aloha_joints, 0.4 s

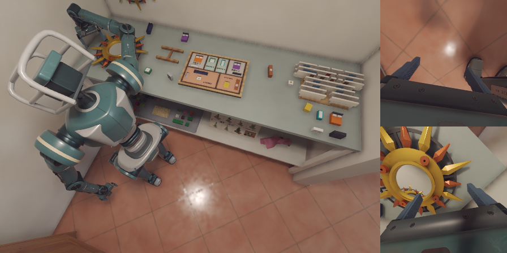R joints 85 52 -67 72 -100 107 48, 538 -392 953, 1 -1 -100, 49 87 -1, 110. L joints 10 26 -115 26 -138 -1 -109, 96 375 295, -1 1 -100, 0 -100 -1, 110. Torso joints 312. Base. Camera -559 97 1796, 25 -32 -91, -85 -53 -5
[0.180, 0.448, -2.010, 0.462, -2.407, -0.014, -1.909, 1.00, 1.479, 0.902, -1.163, 1.256, -1.749, 1.866, 0.829, 1.00, 0.312, 0.000, 0.000, 0.000]

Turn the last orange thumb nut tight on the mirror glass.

[0.178, 0.453, -1.998, 0.470, -2.413, -0.009, -1.916, 1.00, 1.481, 0.910, -1.183, 1.360, -1.713, 1.865, 0.252, 1.00, 0.311, 0.000, 0.000, 0.000]
